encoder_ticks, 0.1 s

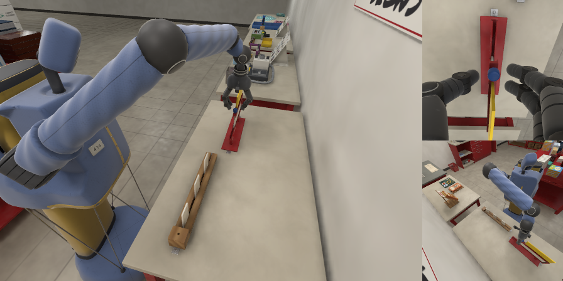R joints 130 -6 -109 80 -62 43 13, 707 319 1075, -1 15 -99, -99 14 3, 42, tips 0 -33 176, 15 32 178, -15 32 178. Torso joints 514. Camera 681 -655 1611, -8 78 -62, 99 12 2
3529,1977,808,2963,1346,2540,2192,42,0,-33,176,15,32,178,-15,32,178,514

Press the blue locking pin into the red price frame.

3557,2017,820,2998,1327,2558,2184,44,0,-34,176,15,32,178,-15,33,178,514
